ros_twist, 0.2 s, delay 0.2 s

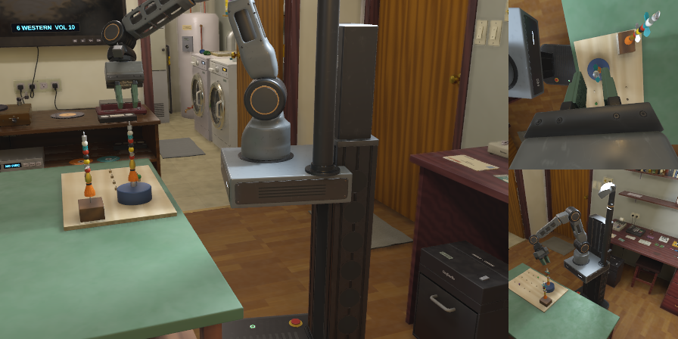R 429 10 283, -10 53 -84, 98 20 1, 27. Base. Camera 289 1414 516, -13 -95 -29, -99 14 0

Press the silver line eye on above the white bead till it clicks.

twist: {linear: {x: 0.015, y: -0.060, z: 0.052}, angular: {x: 0.00, y: 0.00, z: 0.00}}
gripper: {position: 0.027}
cmd_vel: {linear: {x: 0.000, y: 0.000}, angular: {z: 0.00}}
